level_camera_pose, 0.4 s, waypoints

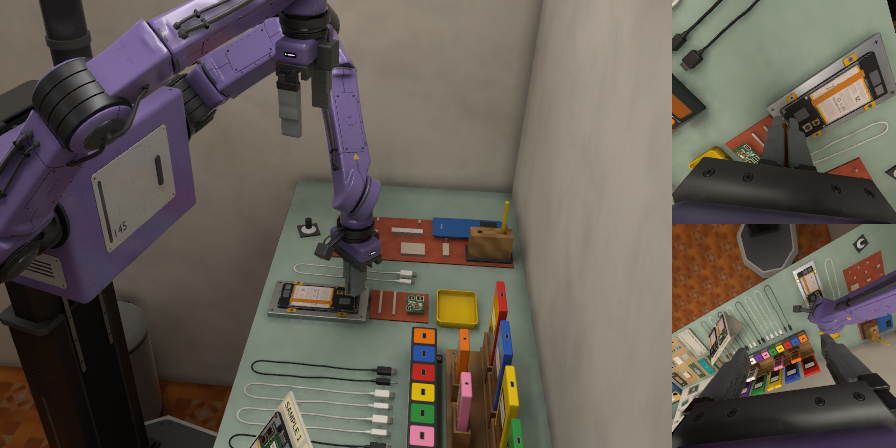R -43 462 972, 0 100 0, 39 0 92, 94. L 36 877 1078, 0 100 0, -62 0 79, 7. Base. Camera 955, 0 56 83, 100 0 0
R489615493500600500539500592094 L509719519500600500438500579007 B500500500

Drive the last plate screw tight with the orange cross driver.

R489616493 L509720519500600500438500579000
